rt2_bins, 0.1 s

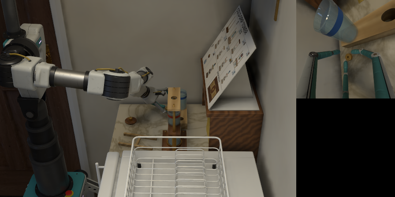R 597 220 21, 51 49 -71, -51 -49 -71, 44, tips 0 -28 199, 24 14 199, -24 14 200. Base. Camera 648 -1399 1134, -8 83 -55, 100 6 -4

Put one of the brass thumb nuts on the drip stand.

0 128 128 128 128 128 128 201 128 128 128 128 128 128 127 129 129 128 128 128
